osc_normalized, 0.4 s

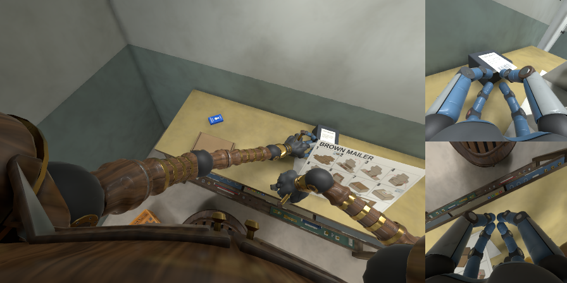R 372 -261 80, 12 12 -98, 97 19 14, 12, tips 0 -15 179, 16 0 179, 0 16 179, -16 0 179. L 675 -436 78, 51 -84 -19, -38 -42 83, 28, tips 0 24 179, 24 0 179, 0 -23 179, -24 0 179. Base. Camera 100 9 916, 48 11 -87, 22 -98 0

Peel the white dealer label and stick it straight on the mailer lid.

[0.000, 0.002, 0.001, 0.000, 0.000, 0.000, 0.88, 0.000, 0.000, 0.000, 0.000, 0.000, 0.000, 0.000, 0.000, 0.000, 0.000, 0.000, 0.000, -0.001, -0.006, -0.002, 0.002, -0.003, 0.011, 0.71, 0.000, 0.000, 0.000, 0.000, 0.000, 0.000, 0.000, 0.000, 0.000, 0.000, 0.000, 0.000, 0.000, 0.000, 0.000]
